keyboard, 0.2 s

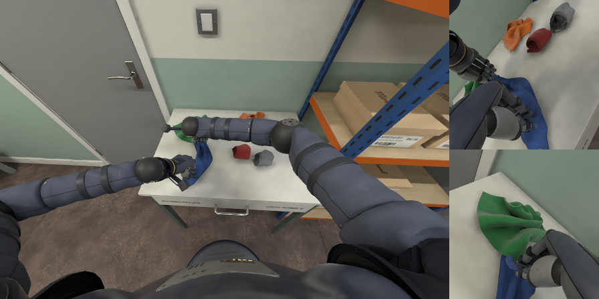R -129 554 490, 0 100 2, 0 -2 100, 0, tips 14 41 125, 22 52 126, 2 50 126, -13 47 122, -28 49 109. L -140 554 299, 2 100 2, -50 3 -86, 0, tips 14 -39 125, 22 -51 126, 4 -50 125, -13 -47 122, -28 -49 109. Base. Head -5 52. Camera 1406, 0 79 62, 100 0 0

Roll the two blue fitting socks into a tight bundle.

R> a2 f5 L> a2 f5
